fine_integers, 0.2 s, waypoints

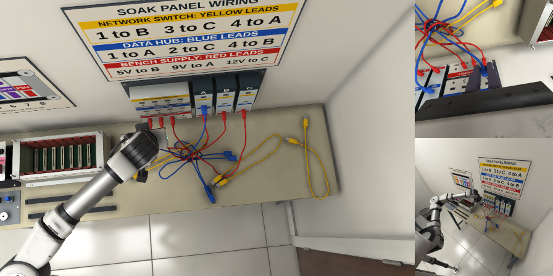R 787 -73 199, 40 -2 -91, 8 100 1, 15. Base. Camera 491 -165 1189, 24 -6 -97, -25 -97 0
78686,-7309,19942,1104,27228,-65,1476,0,0,0

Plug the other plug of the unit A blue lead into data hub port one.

80586,-7406,20065,2144,26987,-503,0,-1,1,0
